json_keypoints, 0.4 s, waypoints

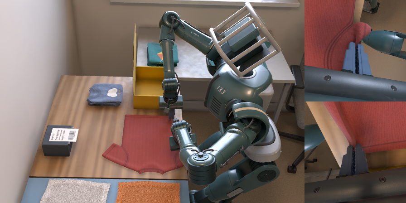R 292 -98 22, -10 -10 -99, 100 -2 -10, 3. L 243 134 24, -20 -25 -95, -98 1 20, 3. Base. Camera 432 1168 1220, -3 -75 -66, -100 1 3
{"right": {"points": [304.1, -86.4, 140.4, 280.6, -97.7, 22.7, 303.8, -98.1, 20.4]}, "left": {"points": [267.3, 164.1, 137.6, 232.1, 134.0, 26.3, 254.4, 133.8, 21.7]}, "base": [0.0, 0.0, 0.000]}

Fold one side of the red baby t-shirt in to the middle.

{"right": {"points": [317.2, -82.1, 152.1, 289.1, -96.1, 35.8, 308.8, -96.5, 32.8]}, "left": {"points": [288.3, 163.5, 165.7, 249.6, 133.5, 55.7, 269.0, 133.3, 50.7]}, "base": [-0.2, 0.0, 0.000]}
